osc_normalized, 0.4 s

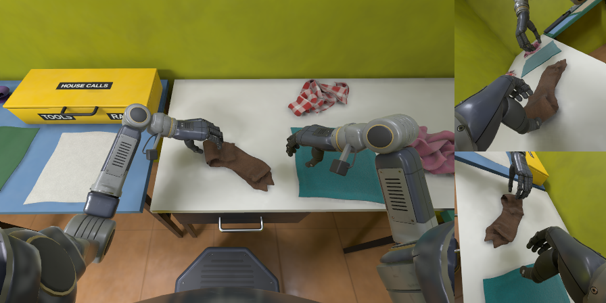R 401 -212 888, 0 0 -100, 70 71 0, 40, tips 15 19 125, 21 75 125, 4 74 125, -13 75 122, -28 77 109. L 470 58 833, 4 -37 -93, -10 92 -37, 52, tips 15 -13 124, 21 -80 125, 4 -80 125, -13 -81 122, -27 -82 109. Base. Head 0 58. Camera 102 -1 1404, 53 0 -85, 0 -100 0

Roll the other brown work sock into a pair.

[0.000, 0.000, 0.000, 0.000, 0.000, 0.000, 0.16, 0.000, 0.000, 0.000, 0.000, 0.000, 0.000, 0.000, 0.000, 0.000, 0.000, 0.000, 0.000, 0.000, 0.000, 0.000, 0.000, -0.003, -0.135, 0.000, 0.000, 0.000, -0.09, 0.000, 0.000, 0.000, 0.000, 0.000, 0.000, 0.000, 0.000, 0.000, 0.000, 0.000, 0.000, 0.000, 0.000, 0.000, 0.000, 0.000, 0.000, 0.000, 0.000]
